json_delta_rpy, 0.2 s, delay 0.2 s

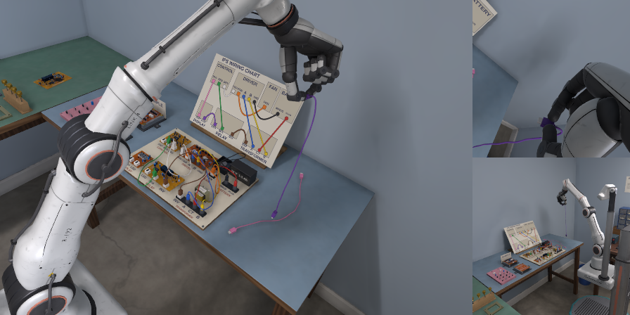R 664 -223 1317, -6 -39 -92, 98 -18 1, 0, tips 25 52 154, 26 80 157, 9 64 89, -14 61 79, -31 60 72. Base. Camera 10 -487 1719, 62 42 -66, 63 -77 11

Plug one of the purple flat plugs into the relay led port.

{}
